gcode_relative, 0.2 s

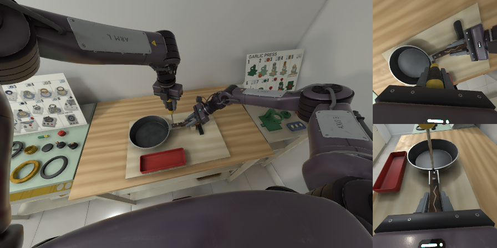R 547 -104 70, -2 77 -64, 100 2 0, 29. L 546 -23 216, 1 -1 -100, -49 -87 0, 29. Base. Camera 130 -16 632, 58 -11 -80, -19 -98 0

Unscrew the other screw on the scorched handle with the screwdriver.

T1 G91 G1 X0.0 Y0.0 Z0.0 A0.0 B0.0 C0.0 S0.0
T2 G91 G1 X0.9 Y-0.2 Z0.2 A0.1 B0.1 C-22.8 S0.0
